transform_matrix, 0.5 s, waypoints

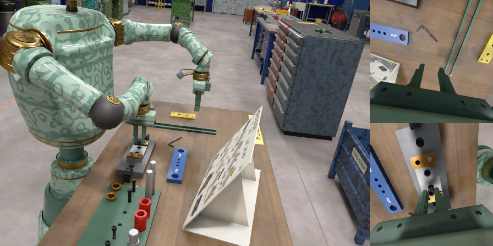R 292 36 74, 0 0 -100, -97 -24 0, 17. L 442 268 165, 0 -1 -100, -23 97 -1, 35. Base. Camera 786 -957 663, -28 87 -42, 94 34 9
right matrix: 0.237 -0.972 -0.001 0.292 -0.972 -0.237 -0.003 0.036 0.002 0.002 -1.000 0.074; gripper: 0.017
left matrix: -0.972 -0.234 0.004 0.442 -0.234 0.972 -0.006 0.268 -0.002 -0.007 -1.000 0.165; gripper: 0.035
base: 0.000 0.000 0.000

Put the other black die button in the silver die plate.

right matrix: 0.237 -0.971 -0.005 0.293 -0.971 -0.237 -0.001 0.033 0.000 0.005 -1.000 0.066; gripper: 0.000
